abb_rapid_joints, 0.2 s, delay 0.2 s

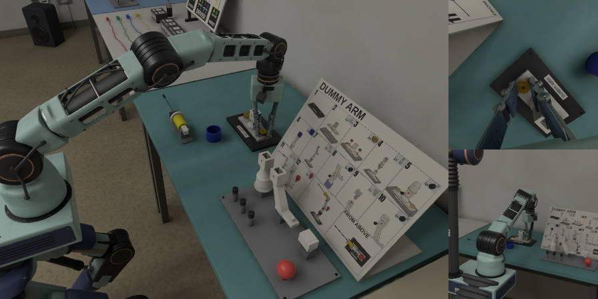R joints 4 60 26 49 -23 75 -48, 693 75 45, 0 0 -100, -90 44 0, 24. Torso joints 217. Base. Camera 203 -707 716, 32 70 -64, 91 -41 0
MoveAbsJ [4.2,59.9,26.1,49.2,-23.0,74.8,-47.7], vmax, fine, tool0;
g_MoveTo 24.4;
Set_torso [216.7];
Set_base [0.0,0.0,0.0];

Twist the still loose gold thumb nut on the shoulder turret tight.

MoveAbsJ [0.4,58.4,16.4,49.7,-14.4,73.4,0.0], vmax, fine, tool0;
g_MoveTo 15.4;
Set_base [0.1,0.1,0.0];
